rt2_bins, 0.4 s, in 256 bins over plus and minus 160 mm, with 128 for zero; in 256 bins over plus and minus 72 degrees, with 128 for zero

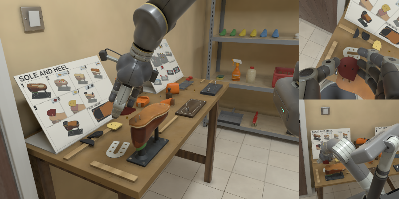R 614 119 199, 44 -11 -89, 15 -97 19, 41, tips 0 -35 176, 30 28 178, 0 30 177, -30 34 178. Base. Camera 327 727 471, 28 -89 -36, -96 -29 -2

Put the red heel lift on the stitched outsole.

0 120 127 127 128 128 128 192 128 128 128 128 128 128 128 128 128 128 128 128 128 128 128
